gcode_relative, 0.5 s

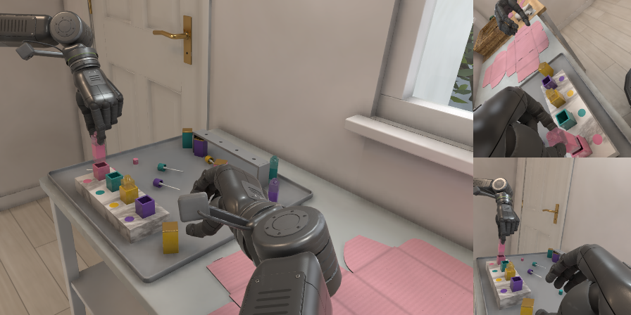R 431 -184 159, -9 71 -70, 66 57 50, 36, tips 15 21 124, 21 72 125, 4 72 125, -12 73 122, -28 75 109. L 457 195 133, 0 0 -100, 1 100 0, 6, tips 16 -32 124, 15 -62 125, 7 -45 63, -10 -42 56, -22 -41 51. Base. Camera 149 -551 472, 62 65 -44, 74 -68 5

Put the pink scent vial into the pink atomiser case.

T1 G91 G1 X0.0 Y0.0 Z0.0 A0.0 B0.0 C0.0 S36.6
T2 G91 G1 X0.7 Y0.7 Z-5.3 A-0.6 B-0.9 C1.0 S0.0
